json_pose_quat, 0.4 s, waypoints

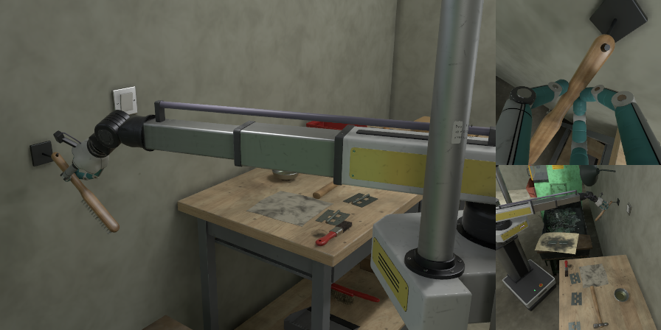R 591 873 262, 54 57 -62, 80 -58 16, 13, tips 0 -23 147, 6 8 142, -8 7 144. Camera -737 511 722, 94 -7 -33, -8 -100 -2
{"arm": {"position": [0.591, 0.873, 0.262], "rotation": [0.133, -0.786, -0.436, -0.418], "gripper": 0.013, "thumb": [0.000, -0.023, 0.147], "index": [0.006, 0.008, 0.142], "middle": [-0.008, 0.007, 0.144]}}

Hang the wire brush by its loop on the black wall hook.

{"arm": {"position": [0.592, 0.882, 0.254], "rotation": [0.136, -0.813, -0.402, -0.399], "gripper": 0.000, "thumb": [-0.001, 0.007, 0.130], "index": [0.009, -0.011, 0.139], "middle": [-0.001, -0.013, 0.133]}}
